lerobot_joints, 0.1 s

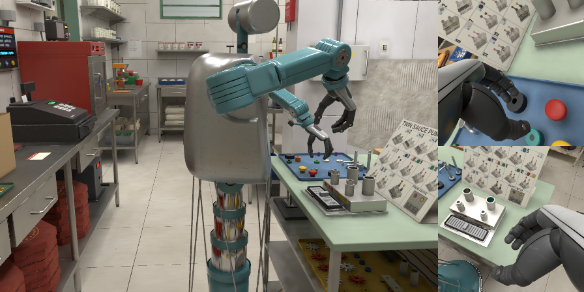R joints 97 107 -73 134 -63 78 -145, 258 -323 334, -35 43 -83, 94 13 -33, 40, tips 15 19 125, 21 74 125, 4 74 125. L joints 73 72 -101 125 40 -38 42, 394 248 91, 1 0 -100, -85 52 0, 42, tips 15 -19 124, 24 -76 126, 7 -75 125. Torso joints 401. Base. Camera -53 -1414 529, 1 97 -23, 100 -1 0
{"right_j1.pos": 96.5, "right_j2.pos": 107.2, "right_j3.pos": -72.9, "right_j4.pos": 134.0, "right_j5.pos": -62.5, "right_j6.pos": 77.5, "right_j7.pos": -145.2, "right_grip.pos": 42, "right_thumb_x.pos": 15.2, "right_thumb_y.pos": 19.0, "right_thumb_z.pos": 124.6, "right_index_x.pos": 21.1, "right_index_y.pos": 74.4, "right_index_z.pos": 125.1, "right_middle_x.pos": 4.2, "right_middle_y.pos": 74.0, "right_middle_z.pos": 124.9, "left_j1.pos": 73.3, "left_j2.pos": 72.0, "left_j3.pos": -101.0, "left_j4.pos": 125.0, "left_j5.pos": 40.3, "left_j6.pos": -38.1, "left_j7.pos": 42.4, "left_grip.pos": 44, "left_thumb_x.pos": 14.8, "left_thumb_y.pos": -18.5, "left_thumb_z.pos": 124.4, "left_index_x.pos": 23.9, "left_index_y.pos": -75.7, "left_index_z.pos": 125.6, "left_middle_x.pos": 6.6, "left_middle_y.pos": -75.2, "left_middle_z.pos": 125.1, "t1.pos": 401.3, "forward.pos": 0.0, "left.pos": 0.0, "turn_left.pos": 0.0}

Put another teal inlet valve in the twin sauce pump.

{"right_j1.pos": 96.5, "right_j2.pos": 107.1, "right_j3.pos": -73.0, "right_j4.pos": 133.9, "right_j5.pos": -62.6, "right_j6.pos": 77.5, "right_j7.pos": -145.3, "right_grip.pos": 42, "right_thumb_x.pos": 15.3, "right_thumb_y.pos": 19.1, "right_thumb_z.pos": 124.6, "right_index_x.pos": 21.1, "right_index_y.pos": 73.9, "right_index_z.pos": 125.2, "right_middle_x.pos": 4.1, "right_middle_y.pos": 73.6, "right_middle_z.pos": 124.2, "left_j1.pos": 72.0, "left_j2.pos": 75.1, "left_j3.pos": -102.8, "left_j4.pos": 121.9, "left_j5.pos": 42.4, "left_j6.pos": -32.0, "left_j7.pos": 36.1, "left_grip.pos": 44, "left_thumb_x.pos": 14.9, "left_thumb_y.pos": -18.3, "left_thumb_z.pos": 124.4, "left_index_x.pos": 23.8, "left_index_y.pos": -75.5, "left_index_z.pos": 124.8, "left_middle_x.pos": 6.6, "left_middle_y.pos": -75.2, "left_middle_z.pos": 125.0, "t1.pos": 401.3, "forward.pos": -0.1, "left.pos": 0.2, "turn_left.pos": 0.0}
